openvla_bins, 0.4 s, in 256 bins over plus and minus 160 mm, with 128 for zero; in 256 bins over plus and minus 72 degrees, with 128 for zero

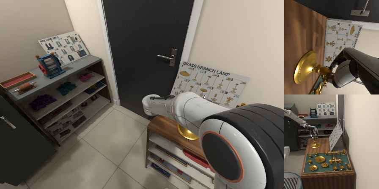R 294 130 702, 80 59 8, 38 -61 69, 7, tips 25 46 177, 24 85 178, 9 63 89, -15 61 79, -31 59 72. Base. Camera 1459, 0 -75 -67

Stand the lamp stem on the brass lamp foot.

128 131 130 128 128 128 0 128 128 128 128 128 128 128 128 128 128 128 128 128 128 128 128 128 128
